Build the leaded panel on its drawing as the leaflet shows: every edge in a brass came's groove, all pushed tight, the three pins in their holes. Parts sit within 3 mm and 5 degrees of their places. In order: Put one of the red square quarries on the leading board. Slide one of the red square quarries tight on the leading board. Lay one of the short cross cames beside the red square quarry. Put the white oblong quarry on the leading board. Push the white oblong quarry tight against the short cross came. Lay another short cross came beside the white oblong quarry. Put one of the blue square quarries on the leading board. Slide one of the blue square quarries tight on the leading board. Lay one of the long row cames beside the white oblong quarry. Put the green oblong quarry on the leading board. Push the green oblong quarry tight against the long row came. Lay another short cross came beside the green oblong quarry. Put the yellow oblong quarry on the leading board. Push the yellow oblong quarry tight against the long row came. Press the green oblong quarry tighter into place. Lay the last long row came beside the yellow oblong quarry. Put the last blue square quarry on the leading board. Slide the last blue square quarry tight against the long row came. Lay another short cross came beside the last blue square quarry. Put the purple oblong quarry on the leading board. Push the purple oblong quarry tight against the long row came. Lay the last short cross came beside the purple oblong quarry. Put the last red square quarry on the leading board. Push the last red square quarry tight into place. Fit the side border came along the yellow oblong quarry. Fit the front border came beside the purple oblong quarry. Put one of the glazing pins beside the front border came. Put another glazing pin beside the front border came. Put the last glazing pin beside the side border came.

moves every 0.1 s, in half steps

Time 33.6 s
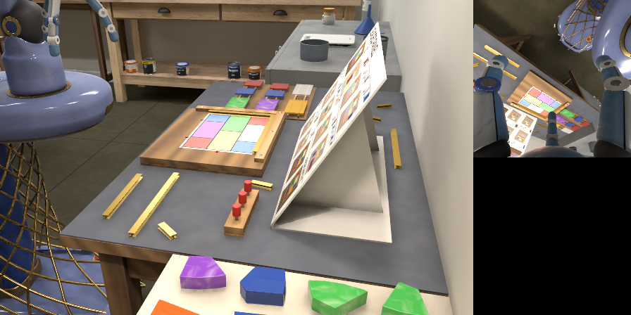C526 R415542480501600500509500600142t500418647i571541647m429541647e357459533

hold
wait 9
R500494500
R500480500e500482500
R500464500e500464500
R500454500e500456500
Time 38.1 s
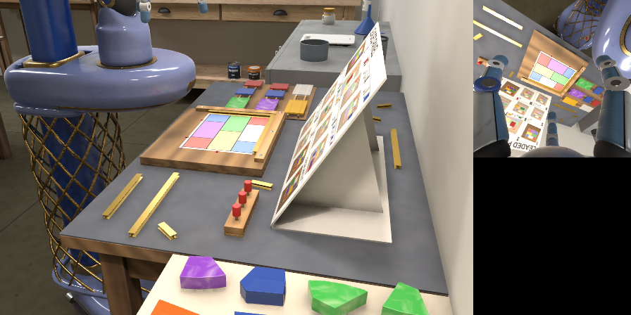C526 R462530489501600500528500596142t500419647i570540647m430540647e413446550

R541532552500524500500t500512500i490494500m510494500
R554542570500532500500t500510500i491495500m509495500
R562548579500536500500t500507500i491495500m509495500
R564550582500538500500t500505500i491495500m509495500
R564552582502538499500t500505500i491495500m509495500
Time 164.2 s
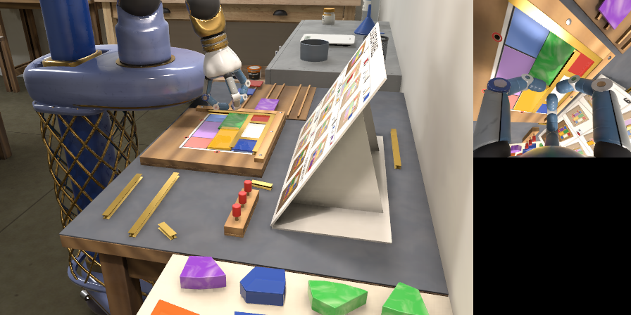C526 R496590504526596494594474477017t500481630i513508630m487508630e452454522

R501500502500498500500t500498502m495503503
R498502504500484500500
R495504510500466500500
R487506516500446500500
R484508521500434500500
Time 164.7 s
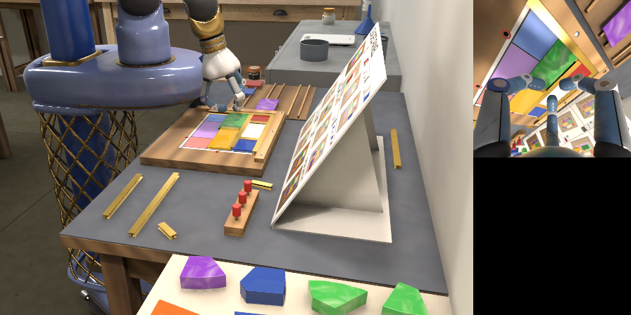C526 R495591506526597500597474501025t500479632i518511632m482510632e449455518

R484510524500430500500
R484510524500430500500
R485512523503432500500
R488514520503436500500
R490520513500458500500
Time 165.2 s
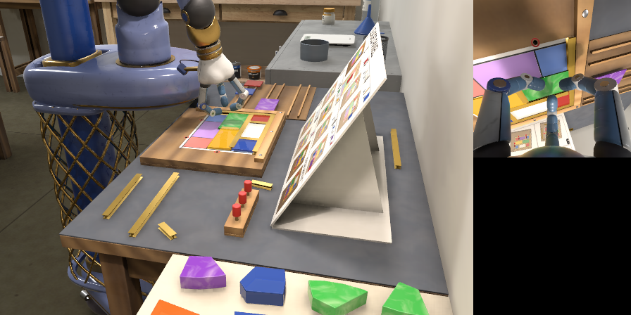C526 R490594513520597516576474560025t500479632i518511632m482510632e446459510

R495524507500482500500
R500522503500494500500
R502518499
R506510498
R513502497
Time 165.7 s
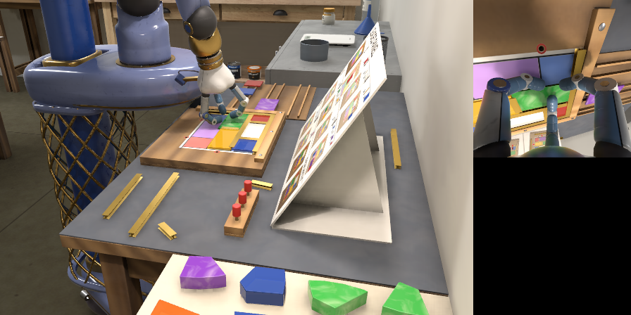C526 R490600514519596518570474566025t500479632i518511632m482510632e449463505

R517498496
R516500497
R509500498
hold
hold
hold
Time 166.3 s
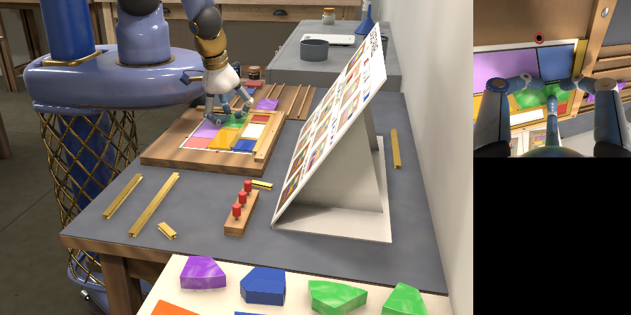C526 R493599513519597518570474566026t500478633i518511632m482510632e451464505

R497500500
R491500502t500502500
R491500502
Rt500501500
Rt500499500
Rt500499500
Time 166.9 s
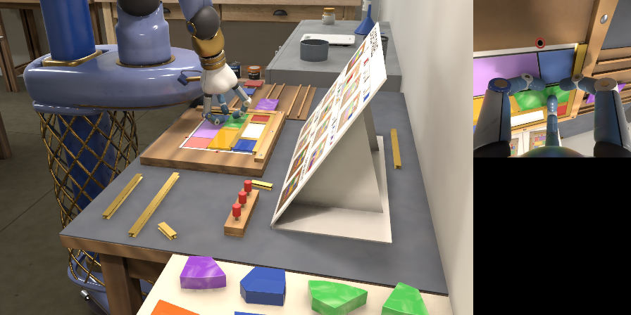C526 R492600514519597518570474566025t500480633i518511632m482510632e450463505

R500496500t500497500i503501500m498501500
R500480500
R501464502498504501500i502501500m498501500
R514458504489526509500
R535460507482548516500
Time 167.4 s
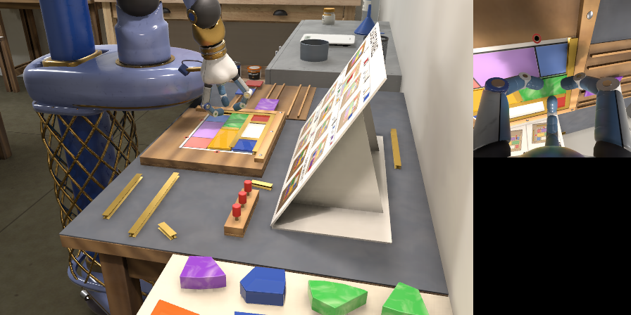C526 R493593514518598513576478561030t500477633i520512633m480512633e450457514

R574472519483554511500
R602488531490550506500
R614498535493546504500
R616500538493544501500
R618500537493542501500
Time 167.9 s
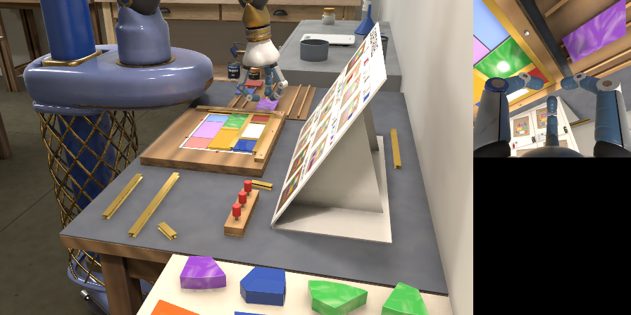C526 R519589521513599496597488520030t500477633i520512633m480512633e473457538

R618500528493540501500
R619502517494536500500
R620504506496530498500
R621506491495524497500
R618508478495520497500
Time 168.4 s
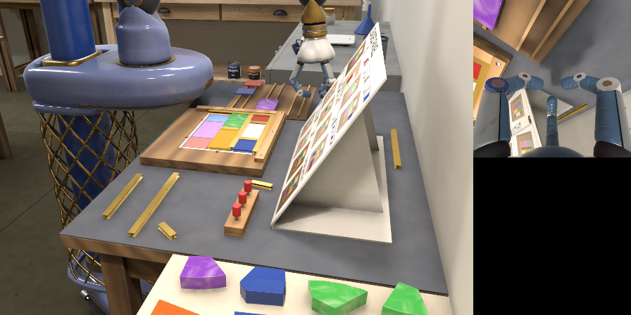C526 R552590523509599488599489489030t500477633i520512633m480512633e493469549

R617508471497516497500
R615510465496512495500
R611512461496510495500
R602514456496510495500
R577520442
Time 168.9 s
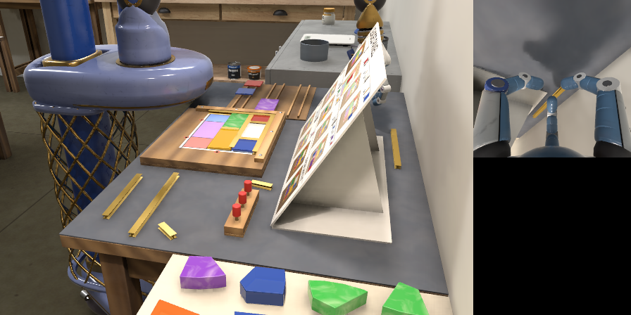C526 R583592514509598483596488477030t500477633i520512633m480512633e510492546

R552526435500502497500
R530526440500502497500
R518520453
R506512474
R501504489
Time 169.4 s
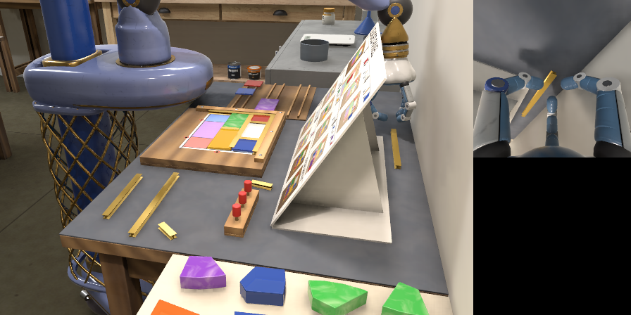C526 R592598501509598483596487475030t500477633i520512633m480512633e515507537

hold
hold
R502518493
R505532488500498500500
R505532488
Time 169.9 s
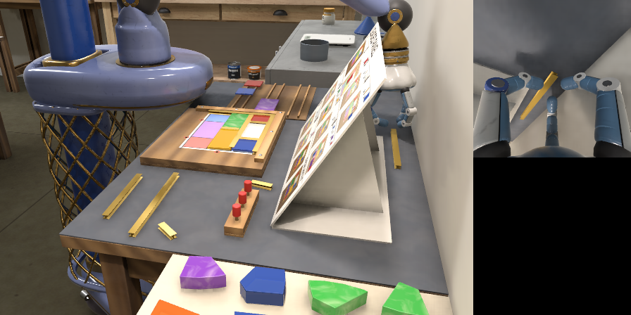C526 R592601499509598483596487476030t500477633i520512633m480512633e515510536

R502524493
R500514497
hold
hold
hold
Rt500506500i496497500m504498500
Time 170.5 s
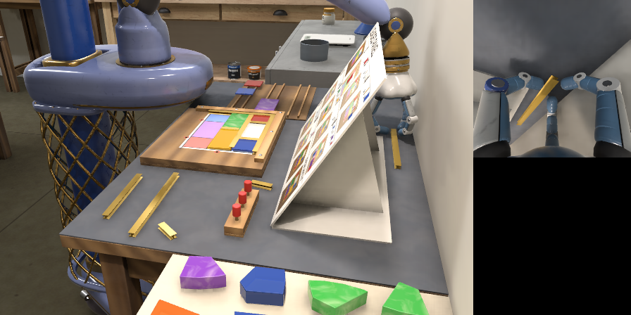C526 R593605498510598483596486476030t500477633i520512633m480512633e516513535

hold
Rt500505500i496498500m504498500
Rt500504500i495498500m504497500
Rt500503500i496498500m504497500
Rt500501500i496497500m504497500
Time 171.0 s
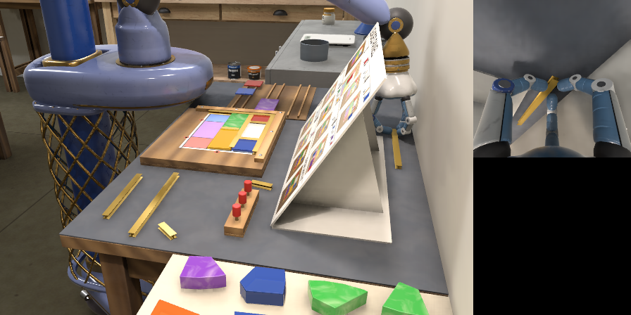C526 R593605498510598483596486476017t500484633i514509633m485508633e516513535

Rt500498500i496497500m505498500
Ri495497500m505498500
Ri495497500m505498500
Ri495496499m505497499
Ri495496499m505497500
